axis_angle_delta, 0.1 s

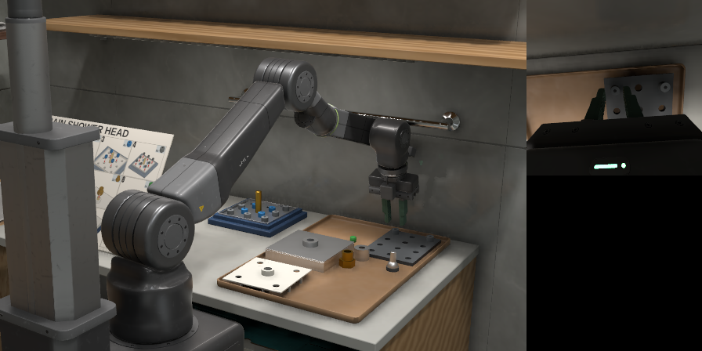R 824 -123 53, 24 1 -97, 2 -100 0, 28. Base. Camera -892 -849 677, 81 52 -27, 55 -84 1

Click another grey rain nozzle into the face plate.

position: 0.0 -0.2 -0.1; rotation: -0.89 -0.14 -0.43 0.1
base: 0.0 0.0 0.0
